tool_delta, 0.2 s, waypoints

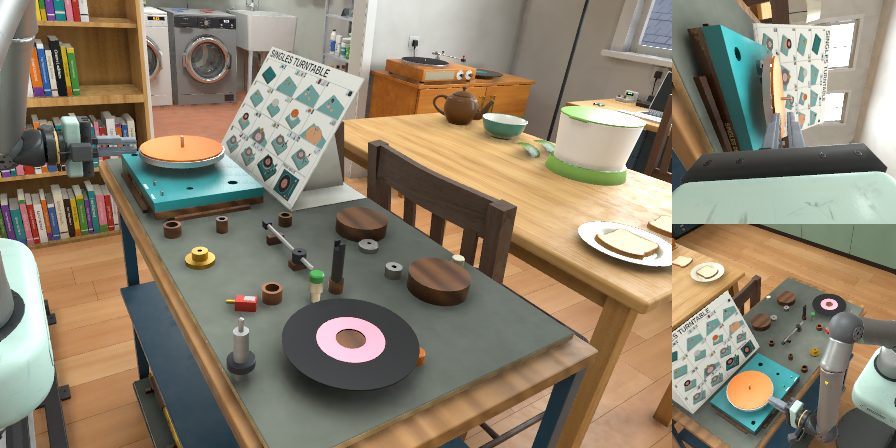R -400 344 992, 85 6 53, 5 -100 4, 8. Base. Camera 1249, 4 44 90, 100 -8 0

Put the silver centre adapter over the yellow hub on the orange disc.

R500509497500500500501 B500500500
